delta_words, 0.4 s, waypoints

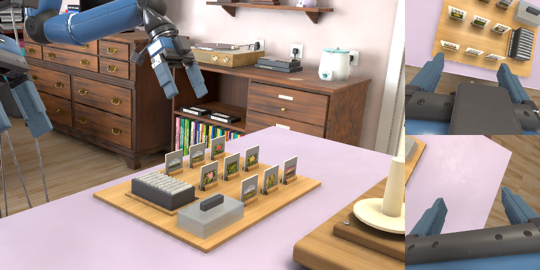R -222 170 560, 48 81 -33, -15 -30 -94, 94. L -26 215 1013, 41 79 -46, -61 -14 -78, 94. Camera 378, 1 30 95, 100 -4 0

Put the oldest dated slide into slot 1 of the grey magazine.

R right 0 tipaway 0 L left 8 down 2 near 15 tipaway 4 cw 12 tipright 8
